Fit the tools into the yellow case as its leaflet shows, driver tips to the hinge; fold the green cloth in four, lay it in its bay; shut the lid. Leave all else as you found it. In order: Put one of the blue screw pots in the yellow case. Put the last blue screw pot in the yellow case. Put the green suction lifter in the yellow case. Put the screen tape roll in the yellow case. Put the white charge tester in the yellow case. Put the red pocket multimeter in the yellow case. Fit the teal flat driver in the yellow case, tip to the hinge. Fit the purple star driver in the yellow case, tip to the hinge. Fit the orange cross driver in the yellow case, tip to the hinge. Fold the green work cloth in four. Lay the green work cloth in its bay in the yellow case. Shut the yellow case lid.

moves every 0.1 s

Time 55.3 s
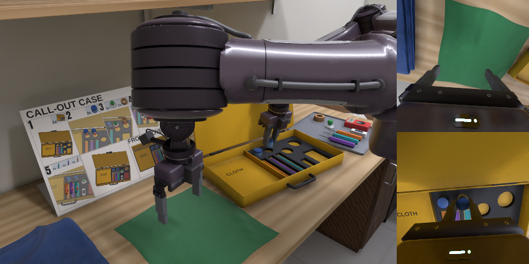C526 R565635505492599513584499554029e635530507 L491618394500600500559500581110e498520326

R501510501
hold
hold
hold
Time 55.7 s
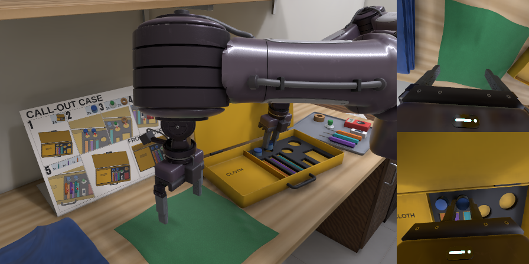C526 R565638506491599513584500554029e635532507 L492618394500600500559500581110e498520326

R501500498e495497500
R502501496
R501503497
R501505498
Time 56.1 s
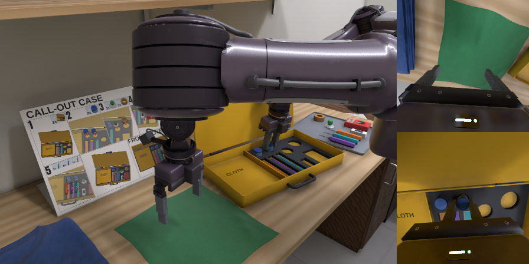C526 R565639505492599513584500554029e634531507 L492618394500600500559500581110e498520326

R501506499
R501506500
hold
hold
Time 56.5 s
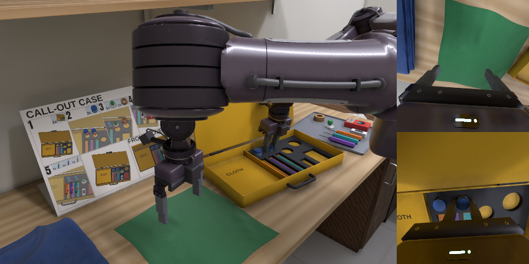C526 R566642505492599513584500555029e633532507 L491618394500600500559500581110e498520326

hold
R501499499500500500510
R501500499500500500506
hold
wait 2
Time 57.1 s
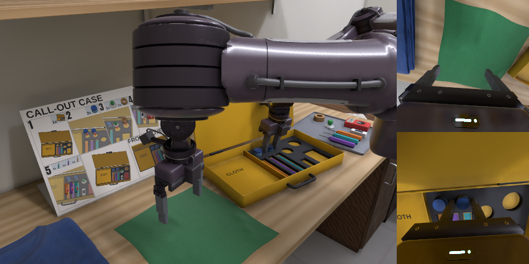C526 R566642505491599513584500554038e633532507 L492618394500600500559500581110e498520326

hold
R503491500
R506475499
R518469506
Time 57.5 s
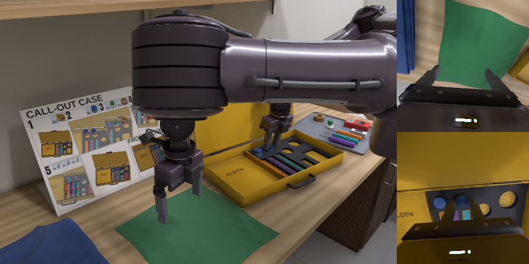C526 R566639505492599513584500555035e636530507 L491618394500600500559500581110e498520326

R537476520500498500500
R548483530500496500500
R551488534500495500500
R551491535500495500500
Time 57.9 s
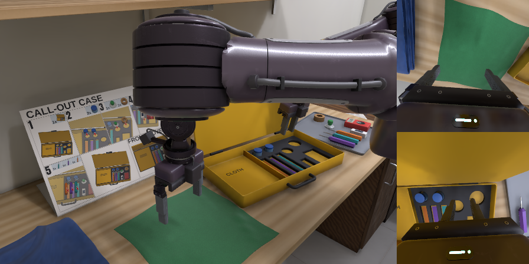C526 R585628517491599513581500559035e659527505 L492618394500600500559500581110e498520326

R551491535500495500500
R550492535500495500500
R550494535500495499500
R551495535500495499500
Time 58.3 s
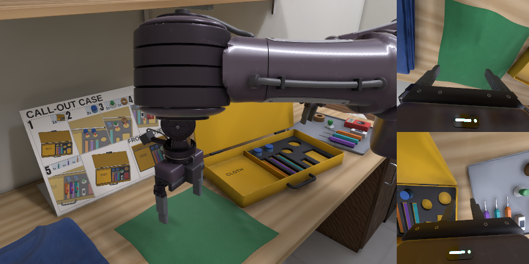C526 R608625533490599512576500565035e677527496 L492618394500600500559500581110e498520326

R551496536501495500500
R550496536501495500500e514503489
R550496535500495499500e508503493
R548498534500495499500e502501497
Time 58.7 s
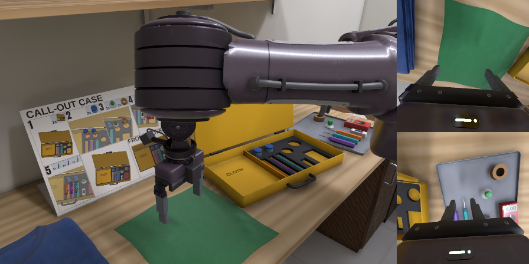C526 R630624550489599511571500571035e685528491 L492618394500600500559500581110e498520326

R545501532501496500500e497500502
R533509524501497500500e493500506
R514517512
R502516504
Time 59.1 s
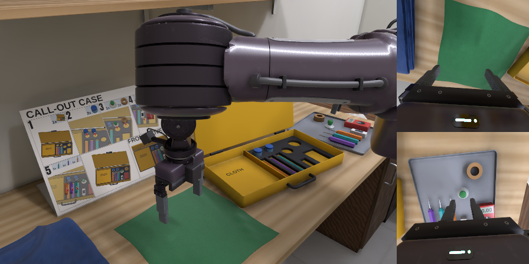C526 R644628561488599510567500574035e683528492 L492618394500600500559500581110e498520326

R499506500
R499500498
hold
hold
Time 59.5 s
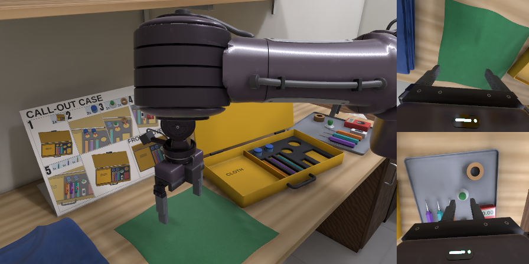C526 R644630561488599511567500574035e682528493 L492618394500600500559500581110e498520326

R499510500
R497522502
R497525502
R497520502
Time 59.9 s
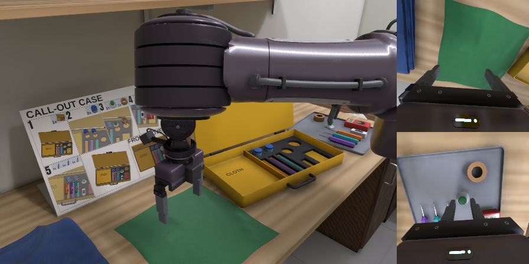C526 R643637562488599511567500574035e677529496 L492618394500600500559500581110e498520326

R499511500
hold
hold
R500498499500500500481
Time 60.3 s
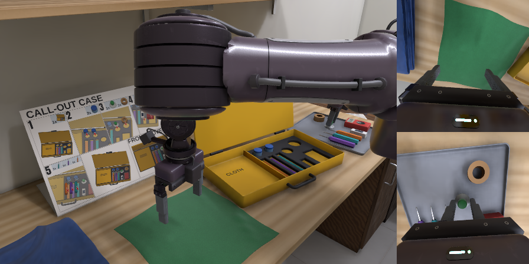C526 R643641562488599511567500574035e676529497 L492618394500600500559500581110e498520326

hold
hold
hold
hold
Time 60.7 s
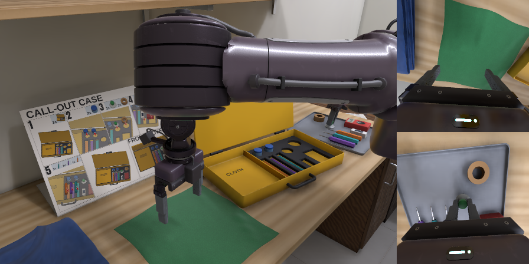C526 R643641562489599510567500574020e675529498 L492618394500600500559500581110e498520326

hold
hold
R500499498500500500495
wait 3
R500481495
R497465489
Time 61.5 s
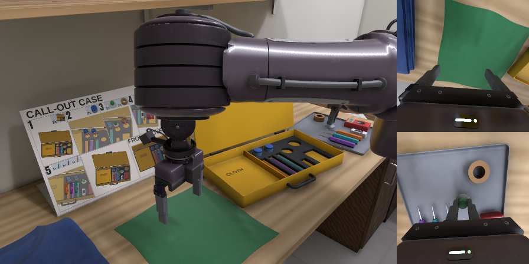C526 R643641562489599510567500574020e678529496 L492618394500600500559500581110e498520326

R481465476500503500500
R464473463500505500500
R455482457500505500500
R452489455500506500500
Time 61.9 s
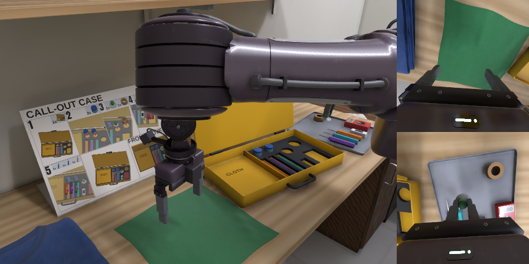C526 R629626548489599512572500570020e685528491 L492618394500600500559500581110e498520326

R452493455500506500500
R452495454499506500500
R453497454499506501500
R453499454500506501500
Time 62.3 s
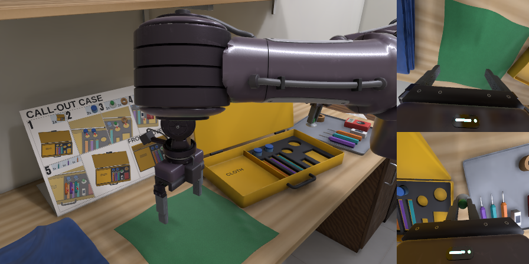C526 R608625528490599512578500563020e679528495 L492618394500600500559500581110e498520327

R453502454500506500500
R453505456500506500500e453499523
R459514462500505500500e451500520
R468522471500504500500e455504515
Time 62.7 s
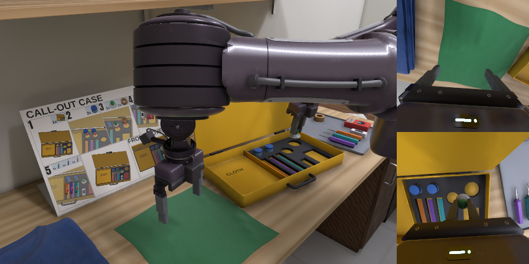C526 R589627511491599514583499556020e660528504 L492618394500600500559500581110e498520327

R482525484
R494520497
R500511501
R502503501500500501500
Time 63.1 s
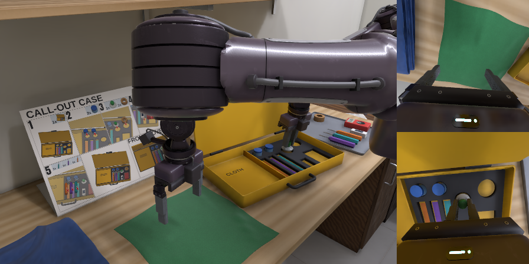C526 R582637505492599513584499554020e651530506 L492618394500600500559500581110e498520326

R501499500
hold
hold
R500500499
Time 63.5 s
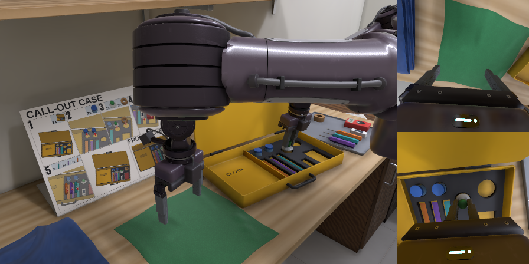C526 R582637505492599513584500554020e652530506 L491618394500600500559500581110e498520326

R501501498
R501504498
R501506498
R501506499
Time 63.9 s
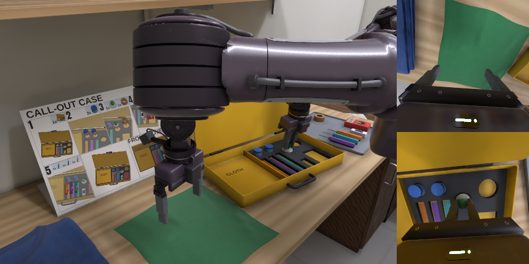C526 R582639505492599513584500554020e651531506 L492618394500600500559500581110e498520326

R500506500
hold
hold
hold
R501499499500500500510
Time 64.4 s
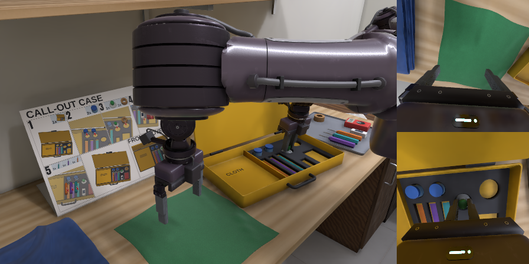C526 R582641505492599513584500554020e651532506 L492618394500600500559500581110e498520326

R501499499500500500505
hold
hold
hold
hold
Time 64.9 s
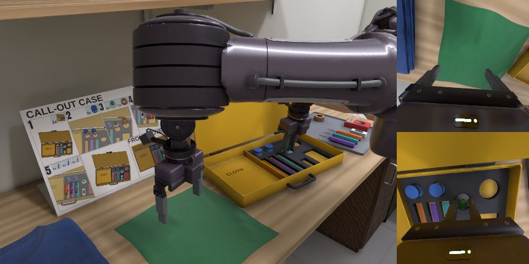C526 R582641505492599513584500554025e651532506 L492618394500600500559500581110e498520326

R502491499
R505476499
R514471510500499500500
R528477528500497500500
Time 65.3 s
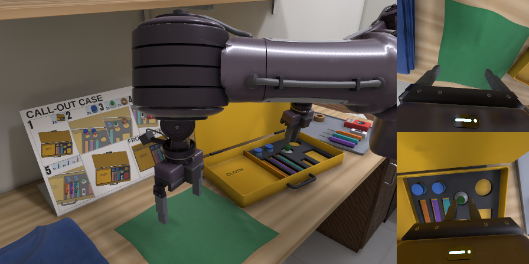C526 R584634505491599513584500554025e657529505 L491618394500600500559500581110e498520326

R537485540500496500533
R540489545500495500500
R540491545500495500500
R540492544500495500500
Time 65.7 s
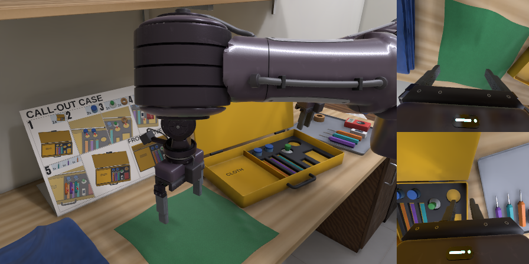C526 R602627526490599512580500560039e674528499 L492618394500600500559500581110e498520326

R540492544501495500500
R539493545501495500500
R537495547500495500500
R535497549500495499500
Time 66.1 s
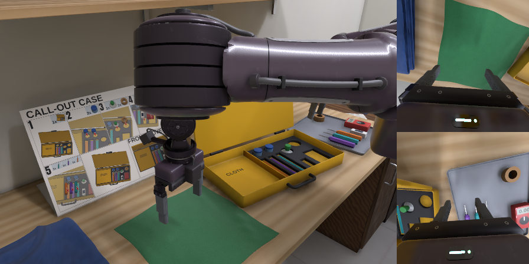C526 R619625547489599511575501567058e680527495 L492618394500600500559500581110e498520326

R533497550501495499500
R532497550501495500500
R531499548501495500500e474501515
R529504544501496500500e466502517
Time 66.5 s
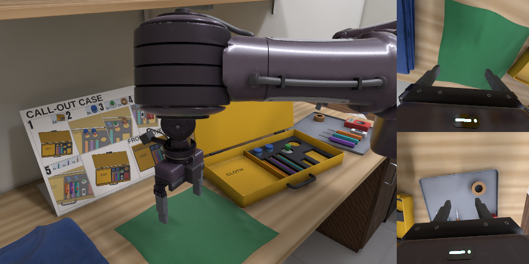C526 R632624567488599510570501572058e672528500 L492618395500600500559500581110e498520327

R521509533e466506515
R509515517501499499500e473509510
R501515504e483507505
R500507499
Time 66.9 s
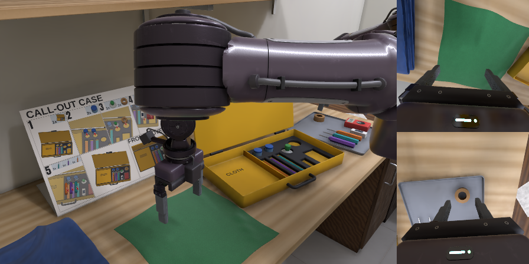C526 R639630580488599510567500574058e661530504 L492618395500600500559500581110e498520326

hold
hold
hold
R498511500
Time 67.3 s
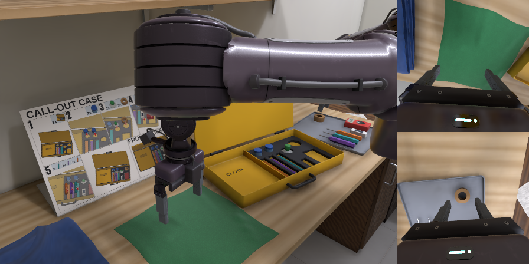C526 R639631579488599511567500574058e661531504 L492618394500600500559500581110e498520326

R497522501
R497524501
R498520501
R499511500
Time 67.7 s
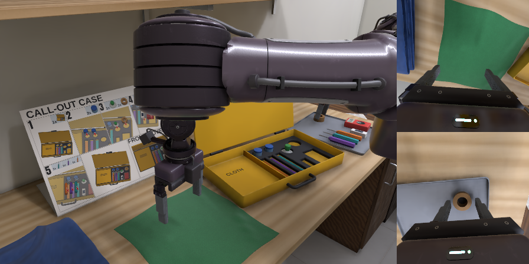C526 R638640580489599510567500574058e654537505 L492618395500600500559500581110e498520326

hold
R500498498
R500498498500500500483
hold
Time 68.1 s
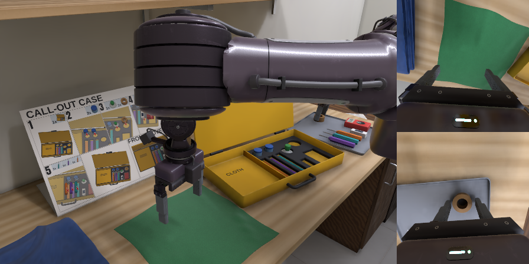C526 R638642581488599511567500574058e653537505 L492618394500600500559500581110e498520326

hold
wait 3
R500499498500500500496
hold
hold
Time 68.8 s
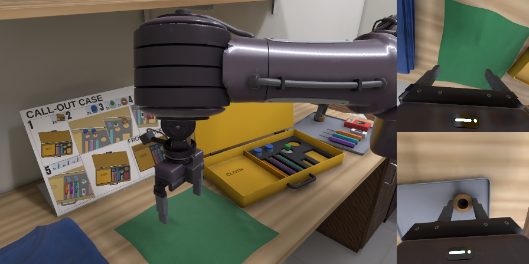C526 R638642581489599510567500574045e653537505 L492618394500600500559500581110e498520326

R501482495
R500467489501501500500
R489467473500503500500
R476473457499504500500
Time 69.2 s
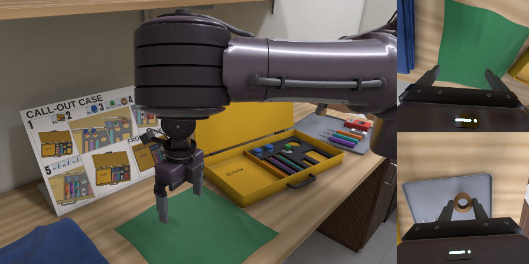C526 R636632575489599511569500572045e665530503 L492618395500600500559500581110e498520326

R469480450500505500500
R468486448500506500500
R468491447499506501500
R468494446499507501500
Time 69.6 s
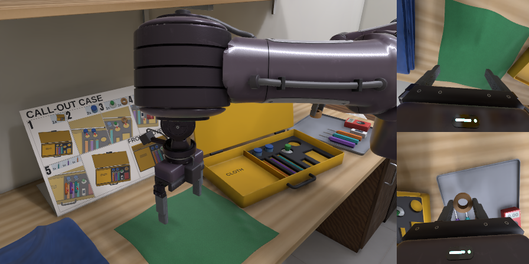C526 R620625550490599512576500565045e678528496 L492618394500600500559500581110e498520326

R469498445499507500500
R468500446500506500500
R464504449500506500500
R460508455500506500500
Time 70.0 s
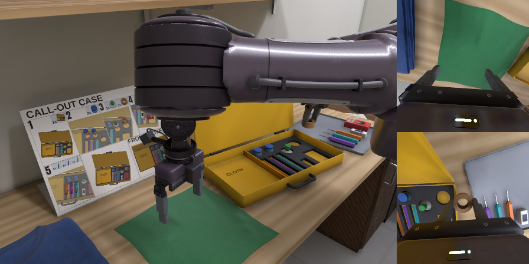C526 R607626530491599514581499558045e677528497 L492618394500600500559500581110e498520327

R462517467499505500500
R467524479e464504518
R481524491500501501500e473503511
R494518499e486504505
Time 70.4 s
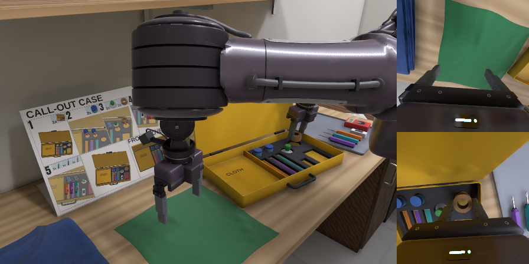C526 R593637520492599513584500554045e664530503 L491618395500600500559500581110e498520327

R501510500e494503502
R501501500e496501501
Re497500501
hold
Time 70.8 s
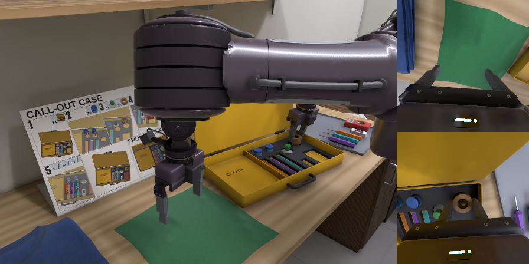C526 R593638520491599514584500554045e663530503 L492618394500600500559500581110e498520326

hold
R500500498
R500501496
R500503496
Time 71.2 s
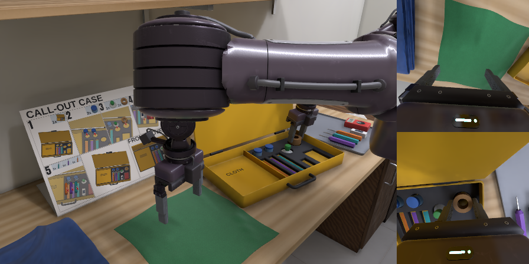C526 R593639519491599514584500554045e662531503 L492618394500600500559500581110e498520326

R500505498
R500506500
R501506499
R501504499
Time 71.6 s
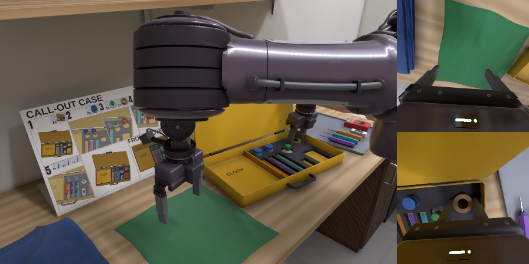C526 R593642519491599513584500554045e661531504 L492618394500600500559500581110e498520326

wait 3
R501500499500500500510
R501500499500500500506
hold
hold
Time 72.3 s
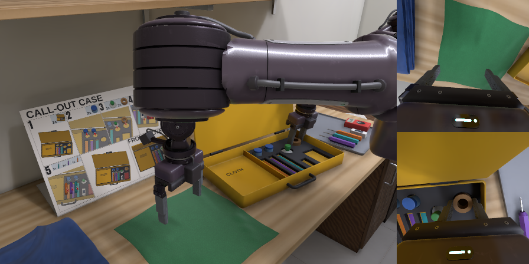C526 R593642519491599513584500554045e661531504 L492618394500600500559500581110e498520326

hold
hold
R501497499
R505483499
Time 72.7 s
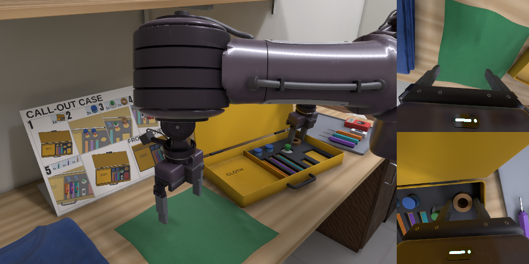C526 R593640519492599513584500554051e661531504 L491618394500600500559500581110e498520326

R513468499
R533470506499497499500
R552479514497494498481
R561485518496493497500
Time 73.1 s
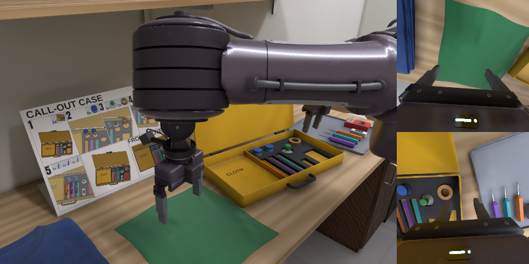C526 R607630522492599511582500558051e677528497 L492618394500600500559500581110e498520326

R563488519496493497500
R563491519497493497500
R563492519497493497500
R563493519497493497500
